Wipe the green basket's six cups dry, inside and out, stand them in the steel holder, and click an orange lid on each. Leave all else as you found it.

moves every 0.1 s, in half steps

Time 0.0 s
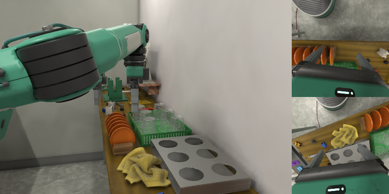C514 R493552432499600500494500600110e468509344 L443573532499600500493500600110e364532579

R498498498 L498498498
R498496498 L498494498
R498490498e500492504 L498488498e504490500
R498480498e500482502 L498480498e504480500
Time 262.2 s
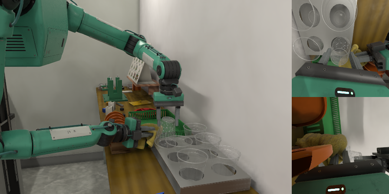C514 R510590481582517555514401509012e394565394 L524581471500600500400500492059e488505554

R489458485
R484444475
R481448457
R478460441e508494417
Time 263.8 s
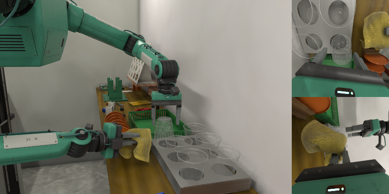C514 R495584449582516555514401509012e376557366 L522581474500600500400500492084e486505556

hold
hold
hold
hold
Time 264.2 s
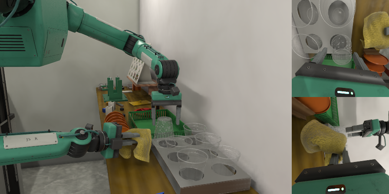C514 R495585449582517555514401509012e376557366 L522581473500600500400500492084e486505556

L498498502
hold
hold
hold
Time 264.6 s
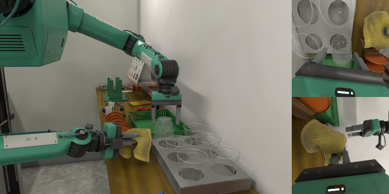C514 R495584449582517555514401509012e376557366 L522581474500600500400500492084e486505556

L498500500
hold
hold
L492496503
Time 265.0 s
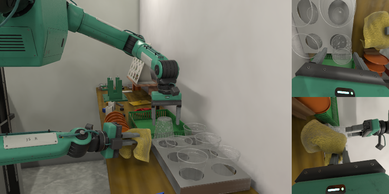C514 R495585449582517555514401509012e376557366 L522581474500600500400500492084e486505556

L488496503500500500497
hold
L496498500500500500497
L498498500500500500497
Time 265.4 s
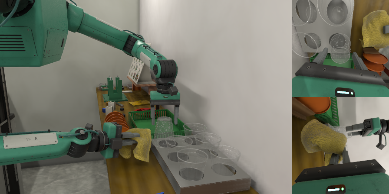C514 R495584449582517555514401509012e376557366 L520581474500600500400500492078e486505557

L498498500500500500497
L498498500500500500497
L498498500500500500497
L498498500500500500497
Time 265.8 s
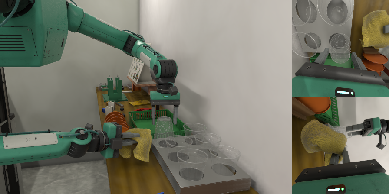C514 R495585449582516555514401509012e376557366 L520581474500600500400500492072e486505557

L500498500500500500497
L500500500500500500497
L498500498500500500497
L496498498500500500497
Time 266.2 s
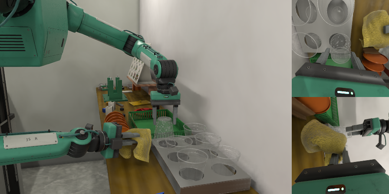C514 R495585449582517555514401509012e376557366 L521581474500600500400500492067e486505557

L498498500500500500497
L498498500500500498497
L498498500500500498497
L498498500500500500497
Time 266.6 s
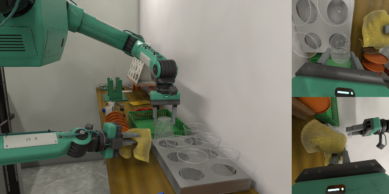C514 R495585449582516555514401509012e376557366 L521581474500600500400500492062e485505558

hold
L498498498500500500497
hold
L498498500500500500497
hold
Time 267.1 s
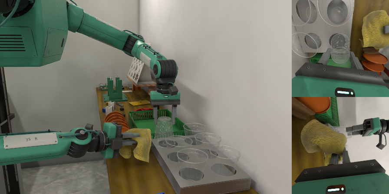C514 R495585449582517555514401509012e376557366 L521581474500600500400500492060e486505557

hold
L500496498
L502486496500500500497
L505480492
L511484483
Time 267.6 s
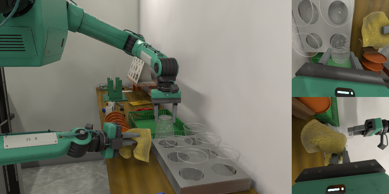C514 R495585449582517555514401509012e376557366 L521579474500600500400500492058e486505557

L513492481
hold
hold
L498498500
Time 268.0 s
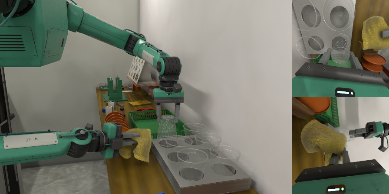C514 R495585449582517555514401509012e376557366 L523578471500600500400500492058e488505555

hold
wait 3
L498498500
R498500500
R504506504 L498504500e502498498
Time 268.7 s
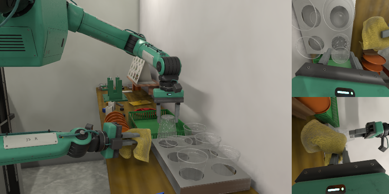C514 R495585449582516555514401509012e376557367 L523578471500600500400500492058e488505554

R511512509 L498510500e502498498
R523522518 L500512500
R534530528 L500512500
R540524531500500502500 L498508500
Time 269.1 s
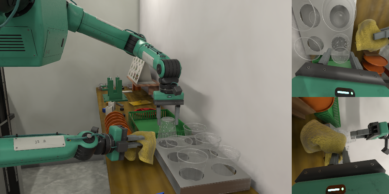C514 R499588452582516555513401509012e380560373 L523580471500600500400500492058e488505554

R540514531
R536506525
R528502520
R519500515
